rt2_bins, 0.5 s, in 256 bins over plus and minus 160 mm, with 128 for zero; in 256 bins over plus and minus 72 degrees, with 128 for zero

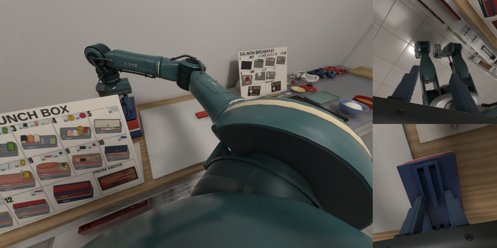R 562 -262 130, -5 -3 -100, 53 85 -5, 33. L 282 234 221, -4 -27 -96, -12 -95 28, 50. Base. Head -53 42. Camera 79 -67 442, 45 -59 -67, -80 -60 0

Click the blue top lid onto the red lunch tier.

0 129 131 126 128 126 128 255 128 128 128 128 128 128 139 128 128 128 128 128
